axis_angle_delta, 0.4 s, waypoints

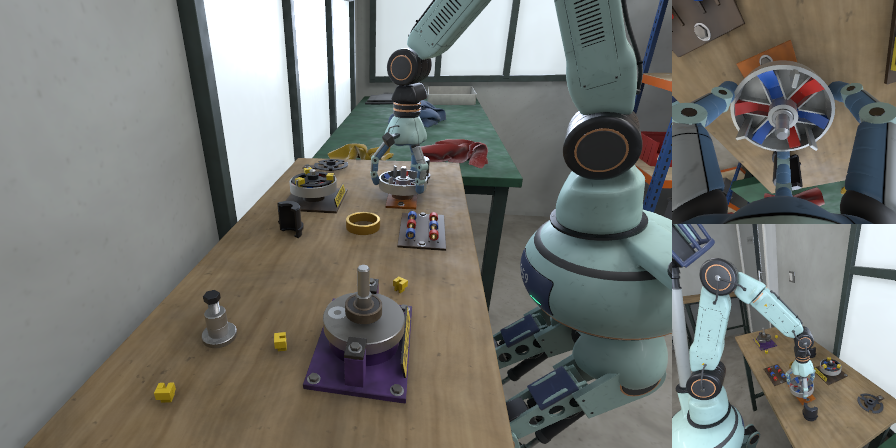R 300 -168 48, 2 0 -100, 48 -88 0, 106, tips 0 -63 148, 54 30 147, -51 28 147. Base. Camera 432 759 388, 3 -90 -44, -100 -2 -3

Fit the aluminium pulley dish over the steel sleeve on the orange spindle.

position: 0.0 0.0 -0.1; rotation: 0.32 -0.94 -0.09 0.1; gripper: 13.1; thumb: 0.0 -1.1 -0.1; index: 1.0 0.6 0.0; middle: -1.2 0.8 0.0
base: 0.0 0.0 0.0
